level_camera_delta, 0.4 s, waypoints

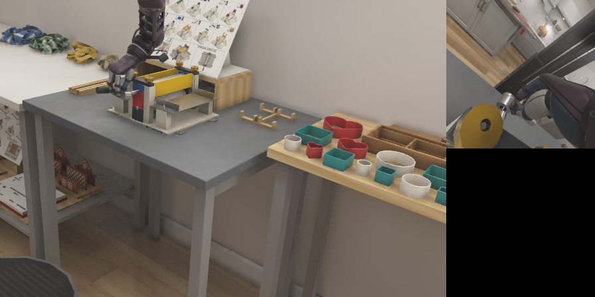R -274 488 1459, -17 98 -5, -65 -15 -75, 1, tips 13 31 105, 21 44 105, 1 44 105, -9 36 47, -18 35 42. Base. Camera 1415, 3 40 91, 100 -8 0

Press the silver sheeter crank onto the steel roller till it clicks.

R501499501504495497499t502521491i497490496m503491495r500500500l501500500
